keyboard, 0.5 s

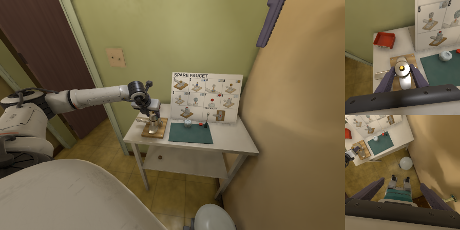R 185 9 152, 0 100 0, 79 0 -62, 128. L -113 412 548, 9 84 53, 98 0 -18, 53. Base. Head 38 37. Camera 515, 0 60 80, 100 0 0

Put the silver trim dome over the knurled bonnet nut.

L> f5 w1 z16
